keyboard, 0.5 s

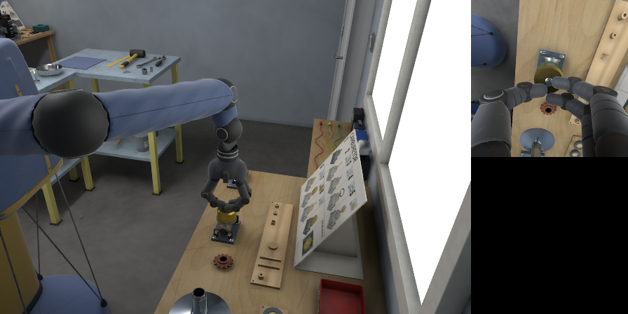R -8 705 927, 0 100 1, 100 0 -9, 2, tips 0 -15 159, 15 13 161, -15 5 158. Base. Camera 810, 1 50 87, 100 -2 0

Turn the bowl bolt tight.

> d6 r1 w3 q47 z14 thumb 0 -3 0 index 0 4 -1 middle 0 11 2
